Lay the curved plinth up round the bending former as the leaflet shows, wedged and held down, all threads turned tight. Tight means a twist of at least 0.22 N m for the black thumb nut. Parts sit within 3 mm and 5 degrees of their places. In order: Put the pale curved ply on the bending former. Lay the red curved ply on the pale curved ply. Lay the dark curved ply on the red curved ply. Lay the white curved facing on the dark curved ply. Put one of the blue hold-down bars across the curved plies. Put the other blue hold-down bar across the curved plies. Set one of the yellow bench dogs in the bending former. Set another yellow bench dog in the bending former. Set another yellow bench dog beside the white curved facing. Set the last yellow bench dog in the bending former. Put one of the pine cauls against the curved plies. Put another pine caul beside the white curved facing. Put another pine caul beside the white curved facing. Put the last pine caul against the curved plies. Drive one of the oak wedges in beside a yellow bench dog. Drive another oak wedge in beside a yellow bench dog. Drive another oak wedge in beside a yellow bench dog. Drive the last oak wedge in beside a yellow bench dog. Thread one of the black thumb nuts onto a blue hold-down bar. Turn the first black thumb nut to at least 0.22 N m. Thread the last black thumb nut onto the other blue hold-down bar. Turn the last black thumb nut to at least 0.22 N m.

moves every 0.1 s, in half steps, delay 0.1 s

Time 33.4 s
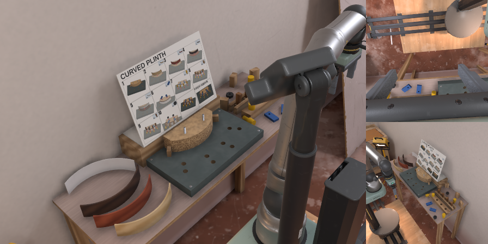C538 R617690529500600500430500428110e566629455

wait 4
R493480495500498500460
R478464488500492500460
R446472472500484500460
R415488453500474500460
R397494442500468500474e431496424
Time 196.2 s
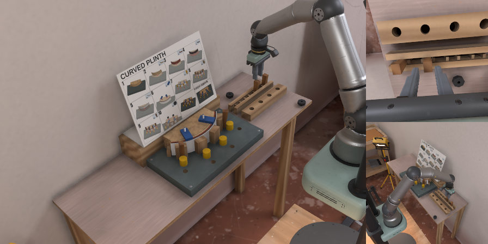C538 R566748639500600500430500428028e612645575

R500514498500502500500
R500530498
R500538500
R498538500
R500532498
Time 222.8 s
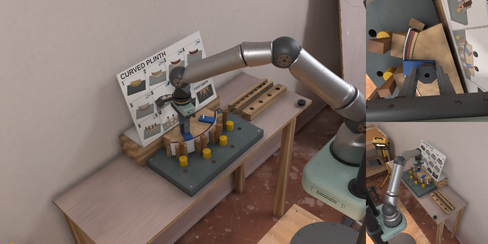C538 R484745550500600500452500588043e569659534

hold
R500500500500474500500
R500500500500430500500
R500500500500400500500
R500500500500388500500
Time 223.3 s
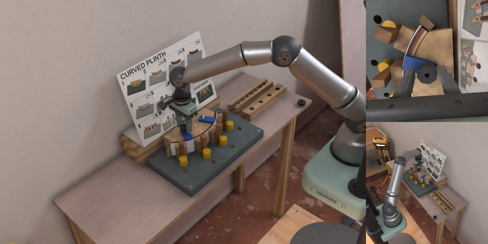C538 R484745550500600500418500558043e569659537

R500500500500388500500
R500500500500388500500
R500500500500388500500
R502500500500388500500
R502500500500388500500
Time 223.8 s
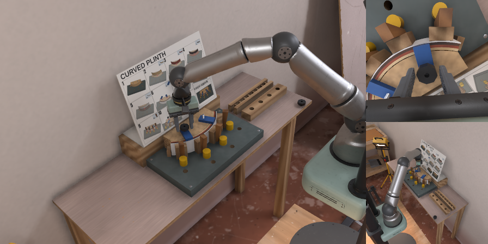C538 R484745550500600500410500456043e571659544

R500500500500388500500
R500500500500388500500
R500498500500388500500e502510533
R500498500500388500500
R500500502500390500500
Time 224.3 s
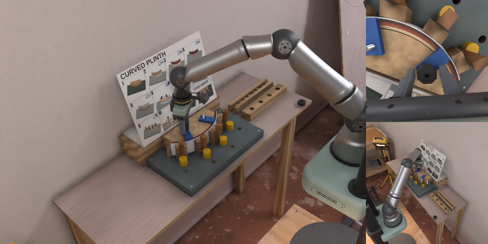C538 R485744550500600500496500400043e572661552

R500502500500390500500
R500500500500388500500
R500500500500388500500
R500500500500388500500
R500500500500388500500
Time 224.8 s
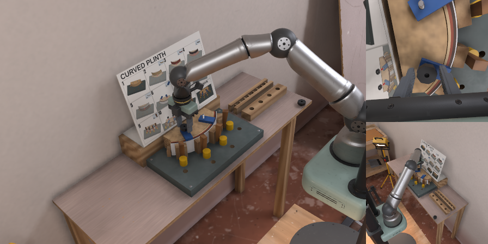C538 R485745550500600500586500449043e572664559

R500500500500388500500
R498500500500388500500e498520530
R498500500500388500500
R500500502500414500500
R500500500500460502500
